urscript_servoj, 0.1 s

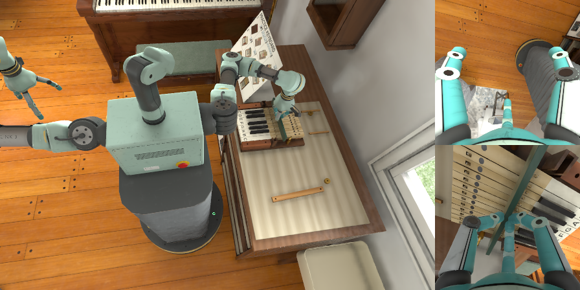R joints 74 13 91 123 60 122 -78, 202 -549 109, -2 -3 -100, 14 99 -3, 4, tips 0 -14 146, 8 5 143, -1 6 144. L joints 130 89 -100 123 -135 151 -76, 289 454 300, 0 0 -100, 64 -76 0, 142, tips 0 82 147, 71 -41 147, -71 -41 147. Torso joints 335. Base. Camera -415 -82 1082, 46 -13 -88, -18 -98 5
servoj([1.2935, 0.2242, 1.5925, 2.1406, 1.0487, 2.1292, -1.3687]) # right
rq_move(248) # right
set_thumb([0.000, -0.014, 0.146]) # right
set_index([0.008, 0.005, 0.143]) # right
set_middle([-0.001, 0.006, 0.144]) # right
servoj([2.2646, 1.5602, -1.7519, 2.1416, -2.3645, 2.6400, -1.3218]) # left
rq_move(0) # left
set_thumb([0.000, 0.082, 0.147]) # left
set_index([0.071, -0.041, 0.147]) # left
set_middle([-0.071, -0.041, 0.147]) # left
set_torso([0.335])
set_base([0.000, 0.000, 0.0000])

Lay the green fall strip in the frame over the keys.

servoj([1.2661, 0.2174, 1.6085, 2.1371, 1.0774, 2.1342, -1.3604]) # right
rq_move(216) # right
set_thumb([0.000, 0.010, 0.130]) # right
set_index([-0.017, -0.009, 0.123]) # right
set_middle([0.024, -0.014, 0.119]) # right
set_base([0.000, 0.000, 0.0003])
